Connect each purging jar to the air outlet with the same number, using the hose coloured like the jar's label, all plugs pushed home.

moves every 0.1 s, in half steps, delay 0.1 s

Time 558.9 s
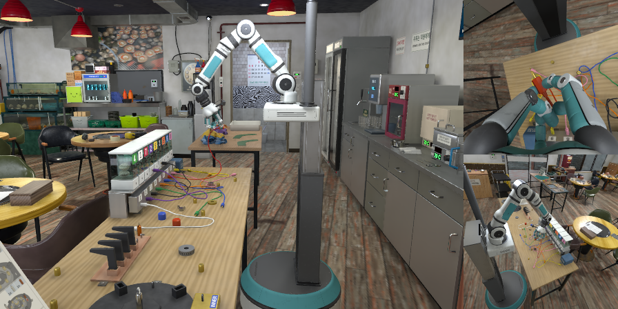C512 R482568761549586514417551476039t500528600i513499644m516522608r484522608l487498644e519439754

R466440506501462498500
R465440500502462499500
R464444492501464504500
R464446486500464508500
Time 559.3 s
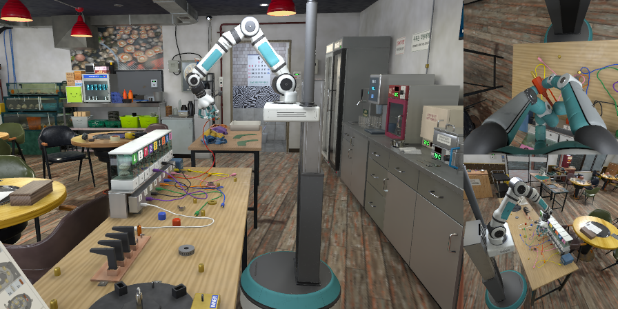C512 R473555762543586528428551454039t500528600i513499644m516522608r484522608l487498644e524436751

R465450481503464510500
R463454476503464510500
R462458470502464508500
R460458466502464508500
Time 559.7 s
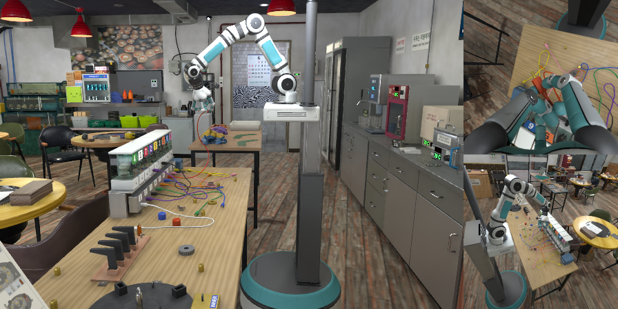C512 R464545757527588540440548436039t500528600i513499644m516522608r484522608l487498644e530432748

R461462462502464508500
R462466457504462505500
R461472455502462501500
R460480451502464499500
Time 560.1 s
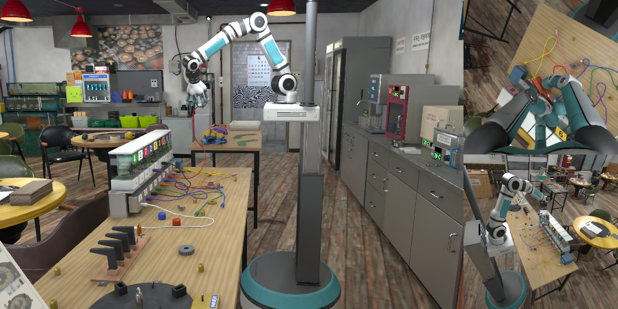C512 R453536747510587548461548421039t500528600i513499644m516522608r484522608l487499644e532431743

R460488450503464497500
R463496448504462493500
R465504448503464491500
R468510449502466491500
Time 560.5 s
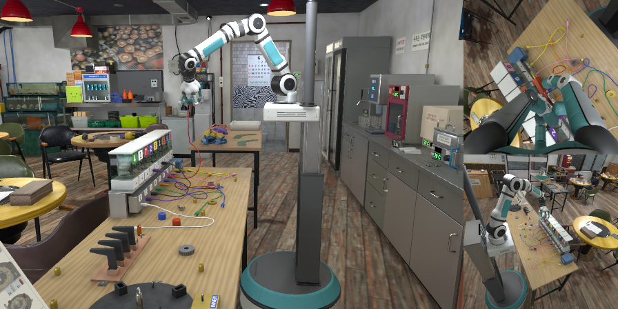C512 R445535736502586551484551415038t500528600i513499644m516522608r484522608l487499644e529434739

R472518448502464491500
R474522449502464491500
R476528449501464496500
R479534450500462500500
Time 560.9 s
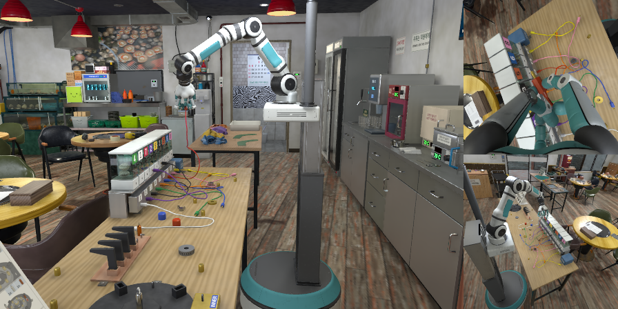C512 R437541723492585552513553416039t500528600i513499644m516522608r484522608l487499644e523440731

R483538451498462501500
R484540453498462501500
R484542453501462502500
R485544452501462502500
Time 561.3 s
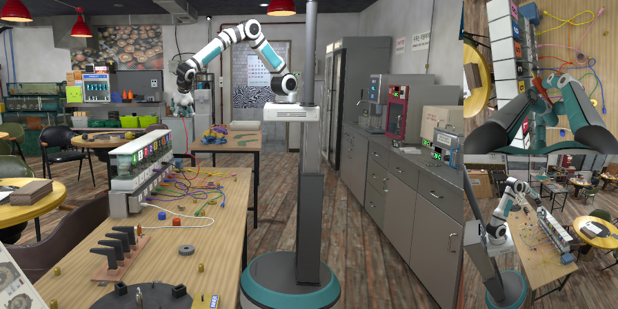C512 R433549713479585548534552422038t500528600i513499644m516522608r484522608l487499644e522442727

R486544454498462501500
R487544456498462501500
R485546458498462501500
R485548458500462500500
